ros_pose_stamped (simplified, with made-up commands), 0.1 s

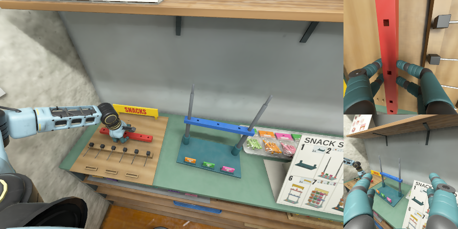R 331 -378 382, 74 67 -5, 67 -74 0, 112, tips 19 -66 131, 19 66 131, -19 66 131, -19 -66 131. L 440 406 48, 16 3 -99, -97 -16 -17, 22, tips 18 -2 125, 19 -40 132, -19 -41 133, -19 -3 122. Base. Head 20 46. Camera 127 28 664, 65 24 -72, 34 -94 0
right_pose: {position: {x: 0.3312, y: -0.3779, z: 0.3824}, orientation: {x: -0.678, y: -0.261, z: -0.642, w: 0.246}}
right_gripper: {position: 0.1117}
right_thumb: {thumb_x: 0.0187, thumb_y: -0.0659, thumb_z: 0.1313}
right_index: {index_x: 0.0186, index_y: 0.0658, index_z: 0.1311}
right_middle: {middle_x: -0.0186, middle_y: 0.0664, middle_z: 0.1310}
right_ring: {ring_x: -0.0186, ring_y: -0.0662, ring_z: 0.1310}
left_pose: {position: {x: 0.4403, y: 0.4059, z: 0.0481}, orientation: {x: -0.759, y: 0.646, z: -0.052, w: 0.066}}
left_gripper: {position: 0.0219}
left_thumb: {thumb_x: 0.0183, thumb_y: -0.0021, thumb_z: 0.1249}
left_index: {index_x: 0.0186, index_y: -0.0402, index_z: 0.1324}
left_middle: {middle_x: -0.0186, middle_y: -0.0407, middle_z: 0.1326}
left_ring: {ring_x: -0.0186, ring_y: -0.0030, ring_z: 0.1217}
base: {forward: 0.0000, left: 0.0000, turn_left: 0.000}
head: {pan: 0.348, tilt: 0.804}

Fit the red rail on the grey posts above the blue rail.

right_pose: {position: {x: 0.3313, y: -0.3781, z: 0.3823}, orientation: {x: -0.677, y: -0.261, z: -0.642, w: 0.246}}
right_thumb: {thumb_x: 0.0187, thumb_y: -0.0662, thumb_z: 0.1306}
right_index: {index_x: 0.0186, index_y: 0.0661, index_z: 0.1305}
right_ring: {ring_x: -0.0186, ring_y: -0.0661, ring_z: 0.1310}
left_pose: {position: {x: 0.4420, y: 0.3894, z: 0.0938}, orientation: {x: -0.759, y: 0.646, z: -0.052, w: 0.065}}
left_gripper: {position: 0.0069}
left_thumb: {thumb_x: 0.0182, thumb_y: -0.0099, thumb_z: 0.1204}
left_index: {index_x: 0.0186, index_y: -0.0237, index_z: 0.1305}
left_middle: {middle_x: -0.0186, middle_y: -0.0262, middle_z: 0.1316}
left_ring: {ring_x: -0.0186, ring_y: -0.0127, ring_z: 0.1153}
base: {forward: 0.0000, left: -0.0002, turn_left: 0.000}
